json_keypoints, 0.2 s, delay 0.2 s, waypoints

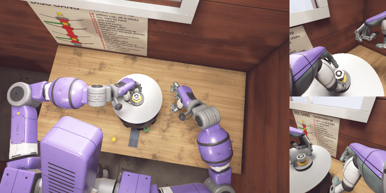R 482 -272 380, -6 46 -89, 98 18 3, 31, tips 16 15 107, 16 79 107, 6 44 75, -10 40 66. L 476 -123 362, -14 -40 -91, -94 34 -1, 30, tips 15 -16 125, 15 -77 125, 6 -44 72, -10 -40 64. Base. Camera 219 -202 1349, 25 4 -97, 17 -99 0
{"right": {"points": [489.3, -327.4, 486.1, 457.4, -277.0, 379.0, 507.3, -267.7, 380.5], "thumb": [15.8, 15.4, 107.0], "index": [15.8, 78.9, 107.3], "middle": [6.2, 43.6, 74.8], "ring": [-9.8, 40.1, 65.7]}, "left": {"points": [492.1, -75.7, 470.8, 452.2, -114.8, 361.7, 499.1, -131.6, 362.0], "thumb": [15.3, -15.7, 124.6], "index": [15.1, -77.3, 125.4], "middle": [6.5, -43.7, 72.0], "ring": [-9.7, -40.4, 63.7]}, "base": [0.0, 0.0, 0.000]}

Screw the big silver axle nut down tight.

{"right": {"points": [489.5, -327.1, 486.1, 457.5, -276.6, 378.9, 507.6, -267.3, 380.5], "thumb": [15.7, 15.0, 107.3], "index": [15.8, 78.4, 107.7], "middle": [6.2, 43.8, 73.5], "ring": [-9.8, 40.2, 65.7]}, "left": {"points": [492.6, -84.9, 475.1, 435.5, -108.9, 365.1, 508.6, -135.7, 360.7], "thumb": [15.2, 5.4, 124.7], "index": [15.1, -98.9, 125.5], "middle": [6.5, -43.7, 73.4], "ring": [-9.7, -40.4, 65.7]}, "base": [-0.6, -0.1, 0.000]}
